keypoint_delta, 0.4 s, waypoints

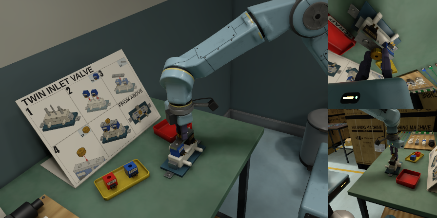R 6 499 636, 0 100 0, 39 0 -92, 24. Base. Camera 603, -6 53 84, 99 11 0

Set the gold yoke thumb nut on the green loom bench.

R507499507483500471518500531 B500500500
